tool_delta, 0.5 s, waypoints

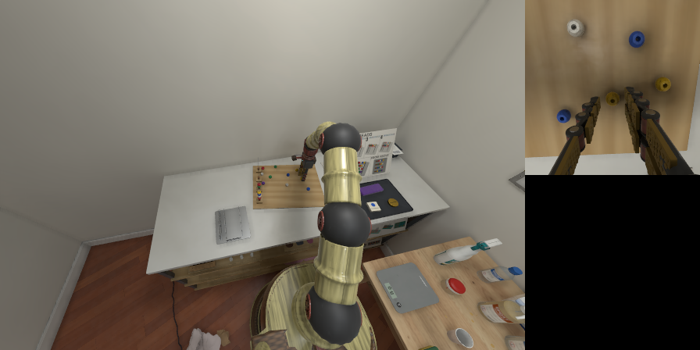R 259 878 707, 0 100 1, -3 -1 100, 36. Base. Head -11 51. Camera 1746, 0 78 63, 100 0 0

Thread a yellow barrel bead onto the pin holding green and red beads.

R500501517500500501500 B501500500
